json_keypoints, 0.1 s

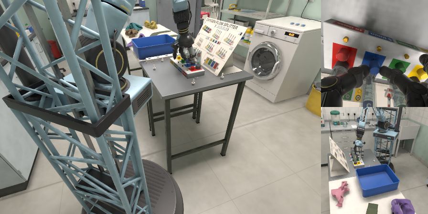R 697 -109 882, 25 -9 -96, 52 85 5, 17, tips 0 -21 174, 30 95 175, 0 19 177, -30 107 171. Base. Camera -334 -398 1290, 72 35 -60, 40 -91 -5
{"arm": {"points": [667.5, -98.0, 997.9, 687.3, -124.8, 881.2, 706.7, -93.5, 883.1], "thumb": [0.0, -20.8, 174.5], "index": [30.3, 95.3, 175.3], "middle": [0.0, 19.4, 176.7], "ring": [-30.3, 107.0, 171.0]}, "base": [0.0, 0.0, 0.000]}

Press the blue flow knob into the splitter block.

{"arm": {"points": [667.7, -98.4, 995.8, 691.3, -119.1, 879.4, 703.0, -100.1, 880.6], "thumb": [0.0, 0.4, 165.8], "index": [30.3, 95.0, 175.5], "middle": [0.0, -12.1, 161.0], "ring": [-30.3, 108.3, 170.4]}}
